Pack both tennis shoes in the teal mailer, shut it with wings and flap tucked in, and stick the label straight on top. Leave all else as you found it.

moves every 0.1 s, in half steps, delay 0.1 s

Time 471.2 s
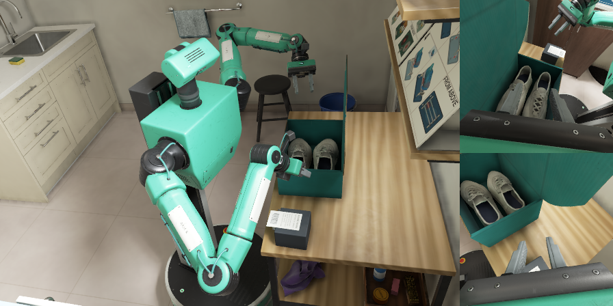C537 R531719495557573538572479434034e456728410 L547697592496557418400499504048e474667694

R483454395517518499500
R483454395518518498500
R483454395517518496500
R483454395517518496500e421498479
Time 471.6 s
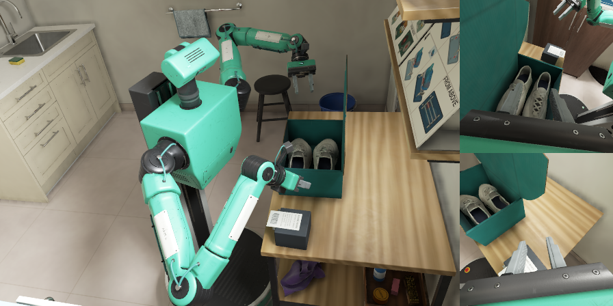C537 R528709473562567540563487423034e437726401 L547697592496557418400499504048e474667694

R481454396517518496500
R483458403517518496500
R485462416514516497500
R490472440511512497500
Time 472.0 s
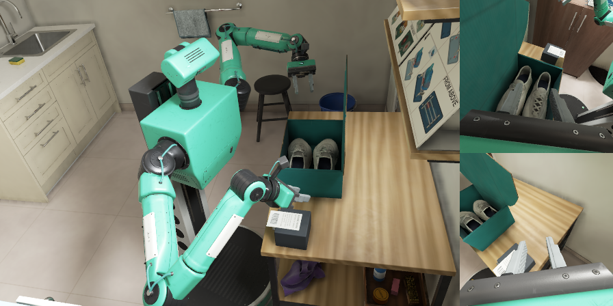C537 R524700452569561539552496415034e422724397 L547697592496557418400499504048e474667694

R494480462507508498500
R495492482
R497496494
hold
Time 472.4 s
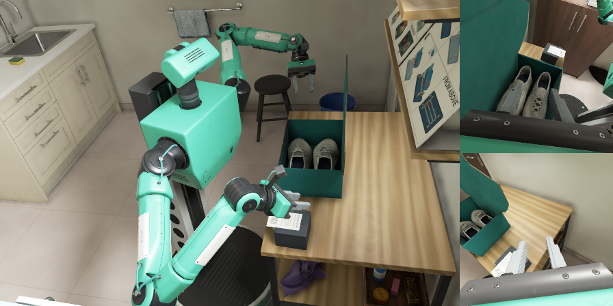C537 R523696442572558538546500411034e416723397 L547697592496557418400499504048e475667694

hold
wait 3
R497500503
hold
hold
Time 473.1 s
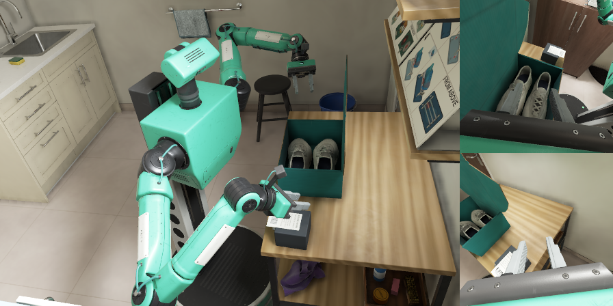C537 R523696442572558538546500411034e416723397 L547697592496557418400499504048e475667694

hold
B498502502
B490507509
B479514519
R495494509 L495498509499500499500 B468520528
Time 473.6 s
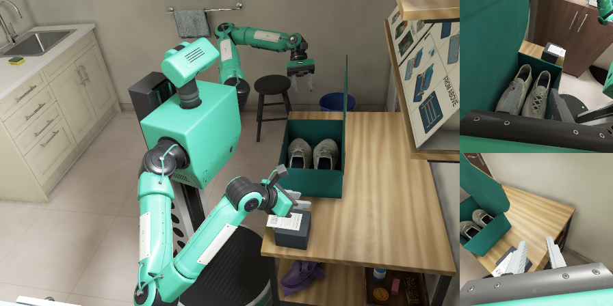C537 R524697446571558540548501412034e417723398 L546697595498558419400499502048e472667696

B459526536
B452531542
B447534546
B445535548
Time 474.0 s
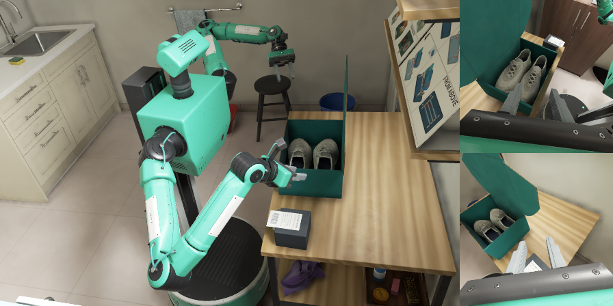C537 R525696477567558547557500418034e424723415 L530696628507557418400500491048e449667717

B445534548
B448532546
B454529541
B462525534
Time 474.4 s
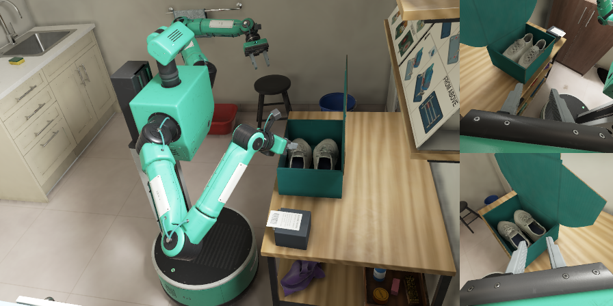C537 R523696514560558555568500427034e431723439 L507697665518557420402500478048e415667742

B472519525
B482512516
hold
hold
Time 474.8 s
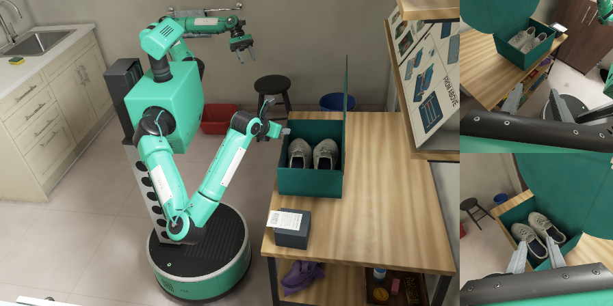C537 R520696532556558559572500431034e433723453 L495697681523557421404500472048e394667754

hold
hold
hold
hold
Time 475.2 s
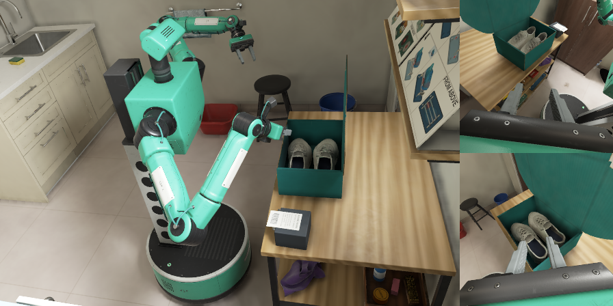C537 R520696531556558559572500431034e434723454 L495697680523557421404500472048e394667754

hold
hold
hold
hold
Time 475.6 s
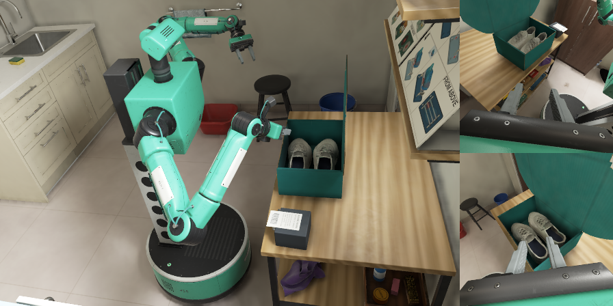C537 R520696531556558559572500431034e434723454 L495697680523557421404500472048e394667754

R507492498500496497510 L508498497499504499492
R521484492498492496500 L521498492497508500500
R545474487500486492500 L545498484494514500500
R563464482498480487500 L564498477493520499500
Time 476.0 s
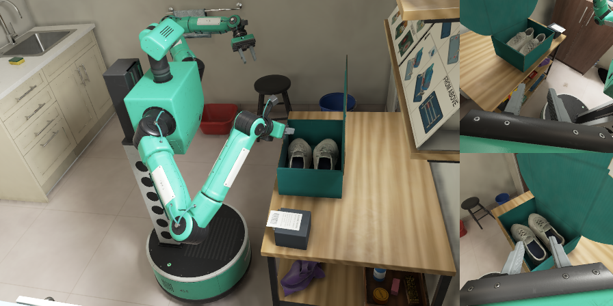C537 R523694530555557561575498434044e436723454 L498696679520556420403499476040e398668756

R577456478498476485500 L581500471493524499500
R585448475498472482500 L592498468494524497500
R587446473498470479500 L596498463494524497500
R586446471498470479500 L595496462497522497500
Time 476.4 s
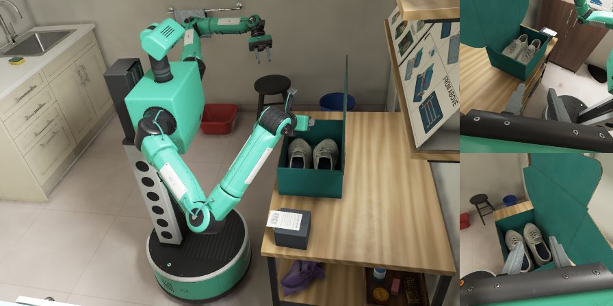C537 R540685525549552570586488450044e449721460 L516697673506552415400500493040e425675762

R585446472496472480500 L593498460500518497500
R585446475498474479500 L593496460500514497500
R578448482498478479500 L596496460500514497500
R569456490498480482500 L596496460501512499500e638568441
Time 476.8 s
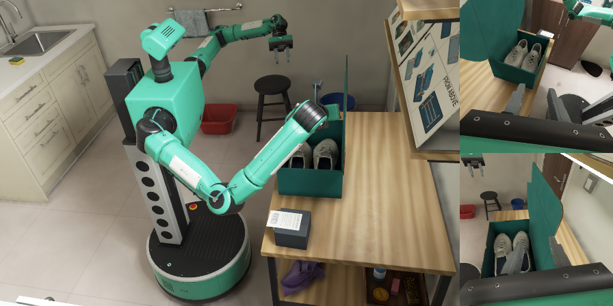C537 R559674520540547579591475469044e465711470 L537697665495551414400501506040e458691759

R548466498497486486500 L596496460504512498500e631546430
R530478500498492490500 L596494463504510498500
R511488499 L596492463504510498500
L596492463504508498500
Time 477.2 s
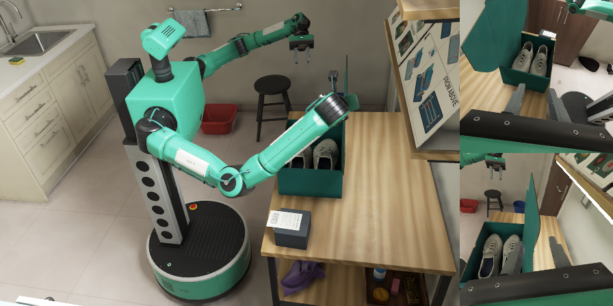C537 R569668520536544582592466478044e475701478 L558696657487553416401501515040e485702745

L596492460506508500500
L596492460506506500500
L594492456504506498500
L590492455504504498500
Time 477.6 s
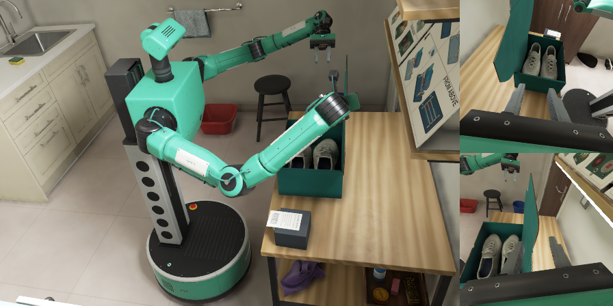C537 R569668520537544582591466478044e475701478 L578695648482556419402500522040e505702726

L582492455
L569492460501502499500
L547494470
L527496479
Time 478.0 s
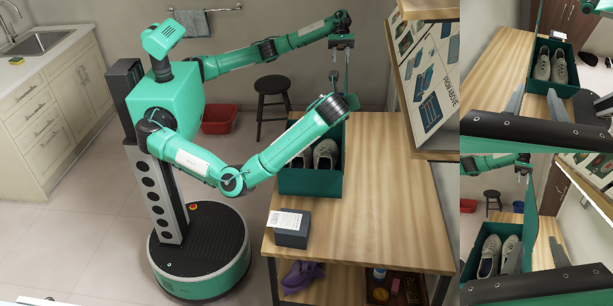C537 R569668520537544582591466477044e475701478 L595694639479556420403499525040e519696705

L512496492
hold
L497498503
hold
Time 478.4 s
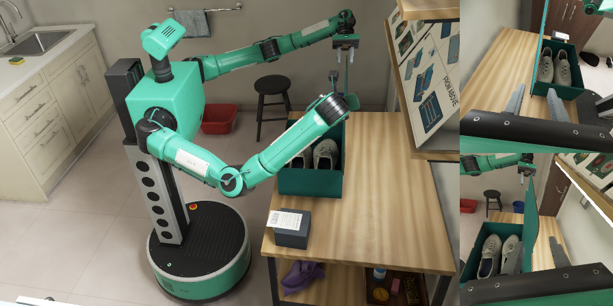C537 R569668520537544582591466478044e475701478 L598694637480557420403500525040e522693699

L497498500501500499500
L497498500
R499500504
R503506514
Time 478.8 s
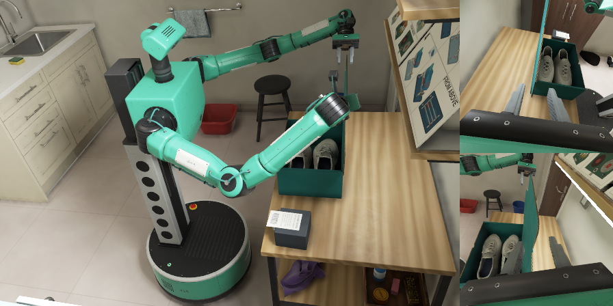C537 R569668520537544582591466477044e475701478 L598694637480557421403500525040e522693699

R511514532
R516524550
R518530560500500497497
R517530556
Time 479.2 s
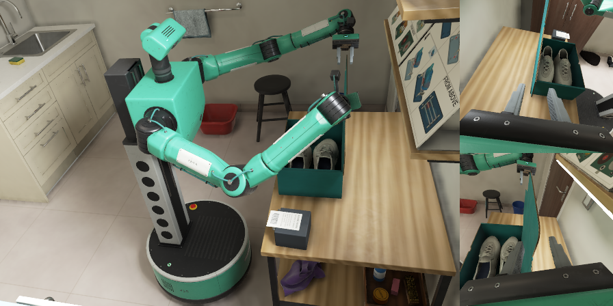C537 R572672528537544582591466478044e477703480 L598694637480557421403500525040e521693699

R506524544498500493500
R493514526498500487497
R484508512495500482500
R480506504495500476497e487536494
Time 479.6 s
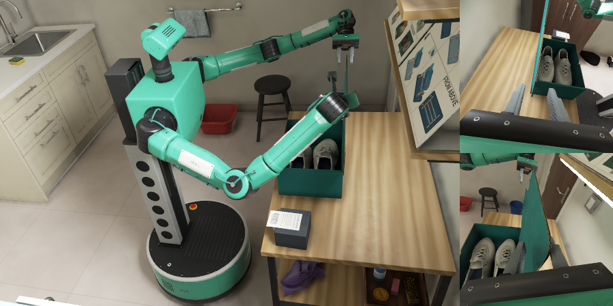C537 R573677536540543581589460478038e478708483 L598694637480557421403500525040e521693699

R482506502494500471500
R485506502491500462497
R487504502488500457500
R490504502488500454497
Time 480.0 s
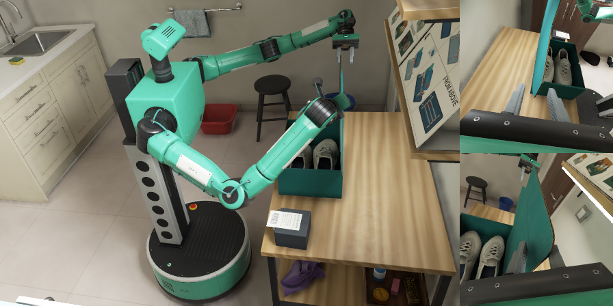C537 R570679536549537579577439481033e473716480 L598694637480557421403500525040e521693699

R490506502489500452500
R493510502488500451497
R496512502488500451500
R497516500488500451500
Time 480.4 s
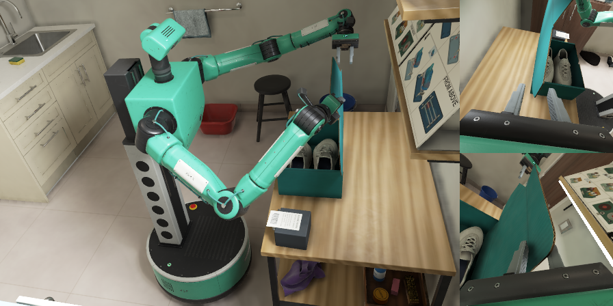C537 R568679537560525576551415488030e468725478 L597694637480557421403500525040e522693699

R500518500488502451500
R500518500488502451497
R501516501489502450500
R501518501489500450497e487558532
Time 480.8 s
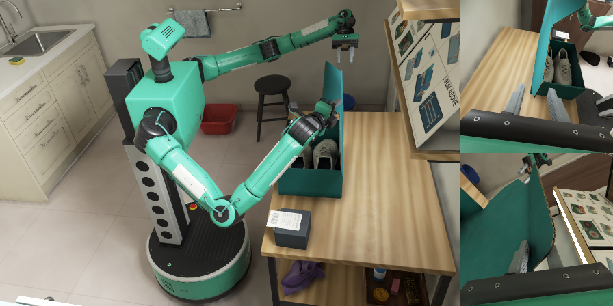C537 R568681537566509575519402496028e463735479 L597694637480557421403500525040e522693699

R501518501488500451500e490556537
R503518500488500451497
R503516500488500451500
R504516501489502452497
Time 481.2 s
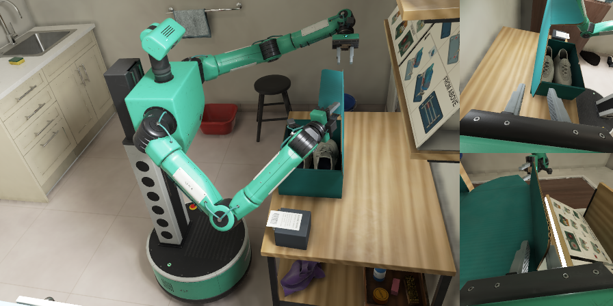C537 R568683537566492575483401504025e461745485 L598694637480557421403500525040e522693699

R503512500493502461500
R503510500496500478497
hold
R500502500499500499497
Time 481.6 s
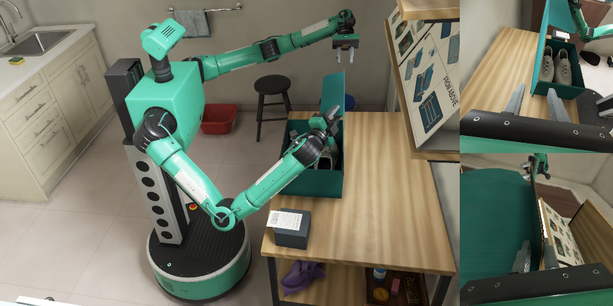C537 R568685537563482576462408509021e460752491 L598694637480557421403500525040e522693699

R499502501500500500500
R499502501500500500497
R497498500
R499498499500500500497
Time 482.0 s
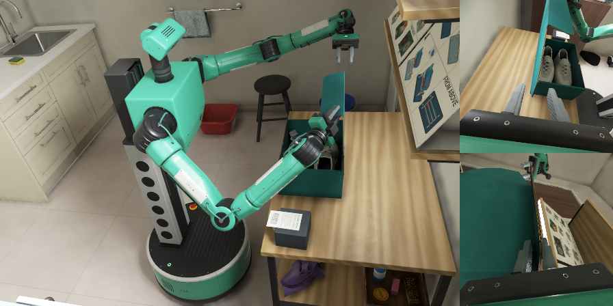C537 R568685537563482576462408510016e460752491 L598694637480557421403500525040e522693699

hold
R500504500500500500497
hold
R499504499500498500497
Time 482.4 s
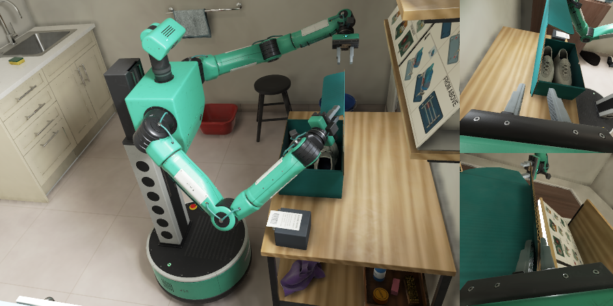C537 R568684537563482575462408510012e460752491 L598694637480557421403500525040e522693699

hold
R500502500501500501497
hold
R497498500
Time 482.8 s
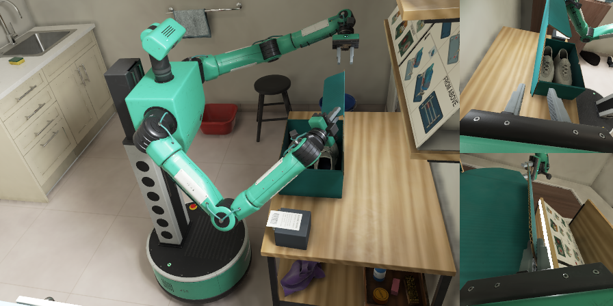C537 R568685537563483575463408510003e460752491 L598695637480557421403500525040e522693699

R497498500500500500522
R497498500501500501500
R497498500503498506500
R499502499505498513500
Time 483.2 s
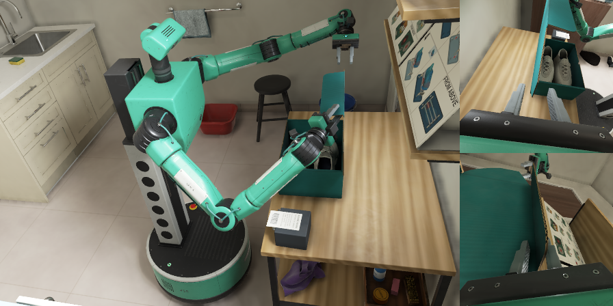C537 R568684537564483575464407510026e460751490 L598694637480557421403500525040e522693699

R496502496505500518509
R491500489507500525500
R479496478508500529500
R467492465509500532500
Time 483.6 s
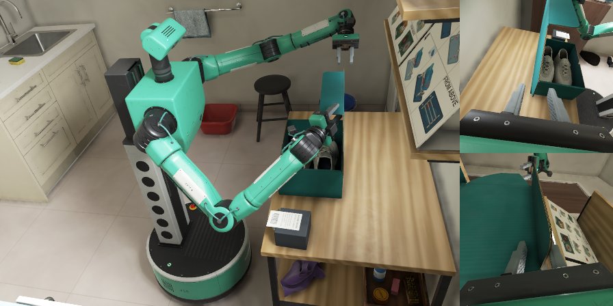C537 R568685536565489575476403506035e459749487 L598695637480557421403500525040e522693699

R458490454509500532500
R455488448509498535500
R455488451510496536505
R463490458507494536500
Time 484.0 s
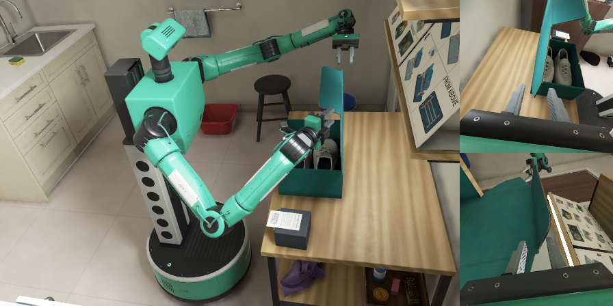C537 R559683526566502575503400499035e454744476 L598694637480557421403500525040e521693699

R473494467507492536500
R482494475507492536500
R486496482506492535500
R489498485504492537500
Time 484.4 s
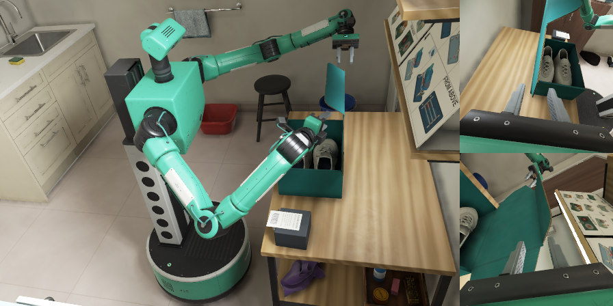C537 R554682520560514579530405494040e451736469 L598694637480557421403500525040e522693699

R491498486506494538500
R492496488504496537500
R492498488504496537500
R494498486504498537500
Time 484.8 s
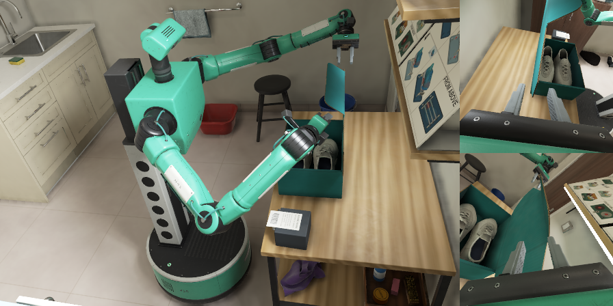C537 R553682517551526582554416493040e453728466 L598694637480557421403500525040e522693699

R495498487503498538500
R497496486503500538500
R498496485503500538500
R498498482503502538500
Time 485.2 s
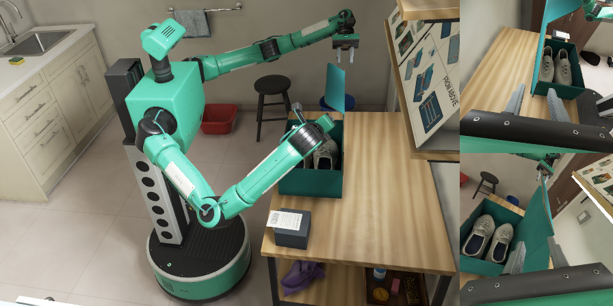C537 R553682514542537583575435491040e456720465 L598694637480557421403500525040e522693699

R500498479502504537500
R505498474502506537500
R508500467502506537500
R515506457502508537500
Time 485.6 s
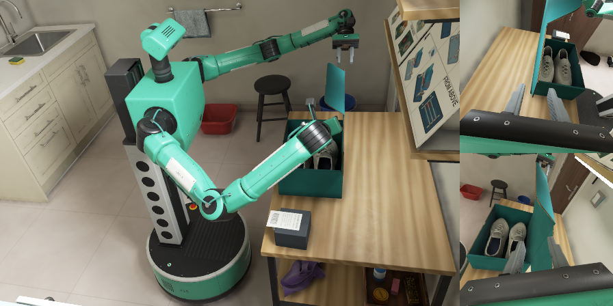C537 R554682509533545583590458487040e459712465 L598694637480557421403500525040e521693699

R519514447500510535500
R523526437500512535500
R524536432499510534500
R523542437499508531500
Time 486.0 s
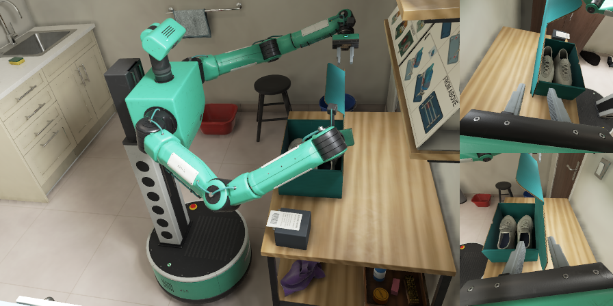C537 R558686497526552581597483480040e464704467 L598694637480557421403500525040e521693699

R518538448498506526500
R510528466498504517500
R503516481498502511500
R500506494
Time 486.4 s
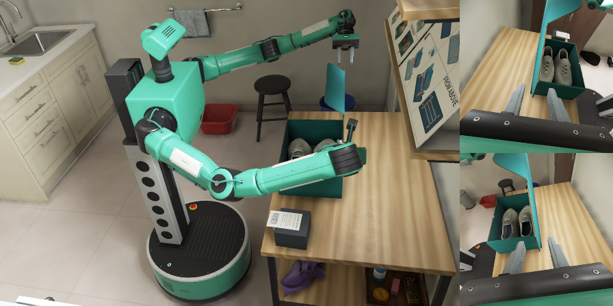C537 R562693487519557580597499477040e469697471 L598694637480557421403500525040e521693699

hold
hold
R498504509 L495502493
R499510516 L492508485
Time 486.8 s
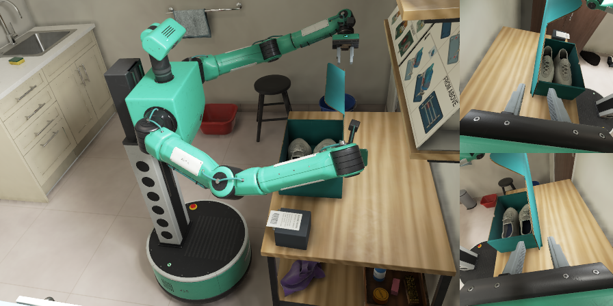C537 R562694486518557580597501477040e470696471 L598694637480557421403500525040e521693699

R503518530 L489520474
R505524539500502497500 L489526465
R506528546 L488530459
R506526544 L487528458
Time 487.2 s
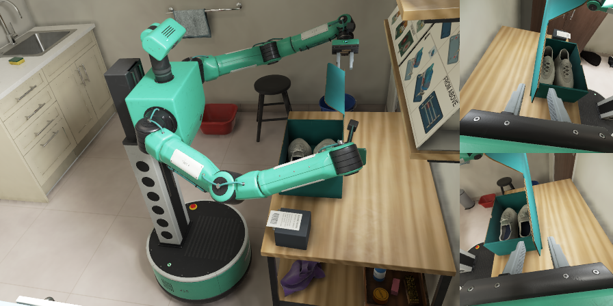C537 R564699493520557579597500476040e469701471 L596699631480557421403500525040e521696700

R504520537 L489522468
R500512524 L492514482
R498504511500502500500 L494506492
R497500503
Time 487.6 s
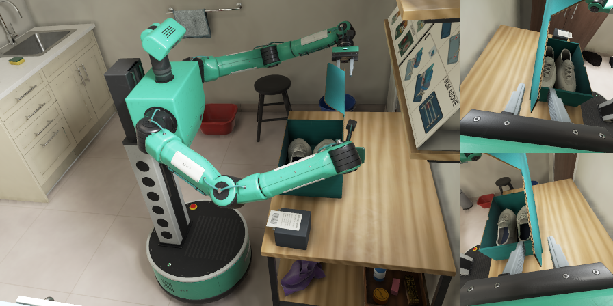C537 R565703500520557580597499476040e468706471 L594704625480557421403500525040e521700699

hold
R497498500500500500468 L499496501500500500468
hold
L497498500
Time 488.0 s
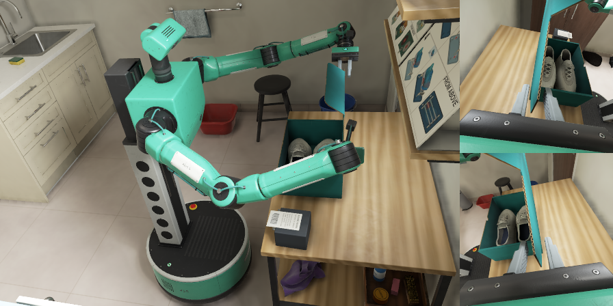C537 R565703500520557579597500475019e468706471 L594704625480557421403500525015e521700699

hold
hold
hold
R492498503497506500497 L490498502503492500497
R483498506493516502500 L482498502506482500500
